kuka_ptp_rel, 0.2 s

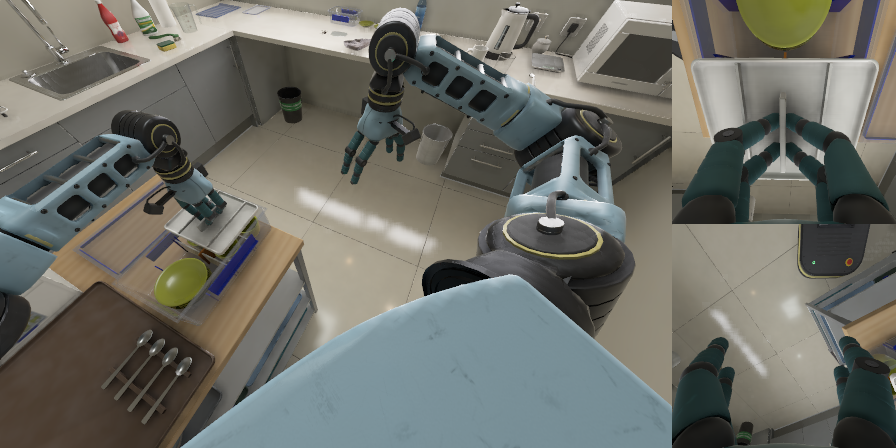R joints 62 75 -45 118 -88 109 130, 399 -332 230, 0 0 -100, 0 100 0, 112, tips 19 -66 131, 19 66 131, -19 66 131, -19 -66 131. L joints 84 11 -86 62 -96 90 83, 558 37 130, 0 0 -100, 85 53 0, 0, tips 19 6 130, 19 -9 131, -19 -8 131, -19 7 131. Torso joints 710. Base. Camera 113 -41 577, 46 -31 -83, -55 -83 0

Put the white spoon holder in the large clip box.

L: PTP_REL {A1 -0.96, A2 -0.30, A3 -0.23, A4 -0.93, A5 -0.16, A6 -0.97, A7 -0.59}
L: GRIP(0.5)
